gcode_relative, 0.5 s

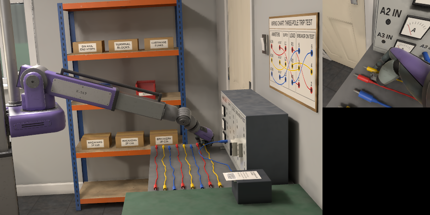R 809 -70 813, 12 49 -86, 95 -31 -4, 0, tips 16 35 121, 16 62 122, 6 36 87, -9 31 79, -18 32 70. Base. Camera -71 -1974 1391, 32 93 -18, 94 -34 -5

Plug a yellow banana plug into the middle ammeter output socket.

G91 G1 X0.0 Y0.0 Z0.0 A0.0 B0.0 C0.0 S0.6
M100 (thumb) 1.1 8.7 -2.7
M100 (index) 1.4 -6.3 -2.2
M100 (middle) 0.0 -2.5 -3.9
M100 (ring) 0.1 -0.8 -3.8
M100 (little) 0.5 -1.3 -4.5
